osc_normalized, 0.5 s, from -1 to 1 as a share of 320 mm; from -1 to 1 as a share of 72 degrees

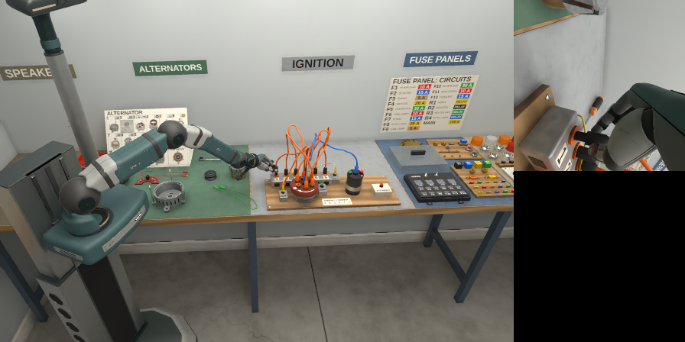R 435 706 949, 74 28 -61, -33 94 4, 2, tips 8 36 122, 16 60 126, 7 45 63. Base. Camera 879 -550 1895, -32 75 -58, 93 38 -2

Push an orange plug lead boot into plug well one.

[-0.001, -0.005, -0.013, 0.000, 0.000, 0.000, 1.00, 0.000, 0.000, 0.000, 0.002, -0.003, -0.003, 0.000, 0.000, 0.000, 0.000, 0.000, 0.000]
